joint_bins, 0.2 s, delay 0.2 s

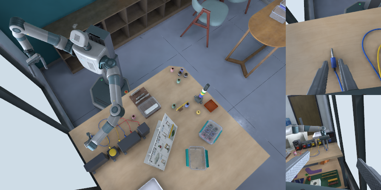R joints 155 26 128 133 64 88 -152, 411 -330 309, 50 84 -21, 78 -54 -33, 128. L joints 89 43 -107 59 -52 82 -108, 673 338 27, -23 -44 -87, -89 46 0, 28. Torso joints 640. Base. Camera 739 950 1786, -35 -21 -91, -48 88 -2

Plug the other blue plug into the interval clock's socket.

128 128 128 128 128 128 128 255 128 128 128 128 128 128 128 55 128 128 128 128
